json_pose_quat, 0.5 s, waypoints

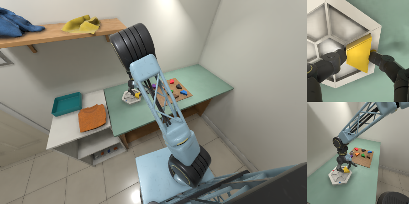R 734 118 49, -2 -3 -100, -39 -92 4, 37, tips 0 -32 176, 30 105 172, 0 29 178, -30 105 172. Camera 15 180 741, 63 -20 -75, -30 -95 0
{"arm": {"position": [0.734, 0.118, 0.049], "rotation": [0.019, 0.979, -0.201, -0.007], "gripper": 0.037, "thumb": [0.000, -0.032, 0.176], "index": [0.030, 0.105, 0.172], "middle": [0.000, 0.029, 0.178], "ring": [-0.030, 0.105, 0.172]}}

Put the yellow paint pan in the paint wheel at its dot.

{"arm": {"position": [0.734, 0.118, 0.045], "gripper": 0.030, "thumb": [0.000, -0.031, 0.175], "index": [0.030, 0.107, 0.172], "middle": [0.000, 0.028, 0.177], "ring": [-0.030, 0.107, 0.172]}}
